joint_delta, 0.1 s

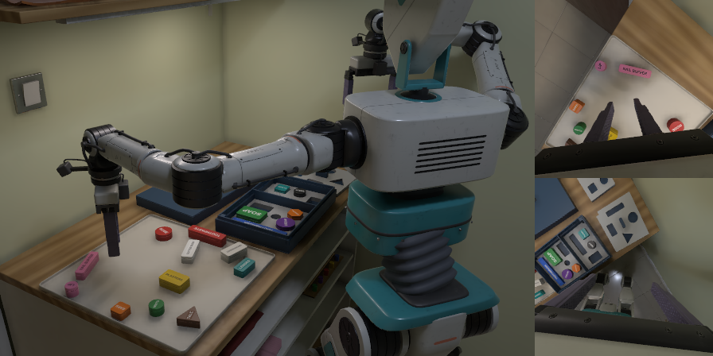R joints 124 24 -91 101 -57 96 -101, 367 -61 1094, 0 0 -100, 0 -100 0, 128. L joints 86 115 -87 89 91 -89 -120, 201 683 891, 0 1 -100, 100 -8 0, 47. Torso joints 322. Base. Camera -824 678 1523, 85 -31 -42, -33 -94 2

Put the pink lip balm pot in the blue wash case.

L491480499383504508401500 B500500500
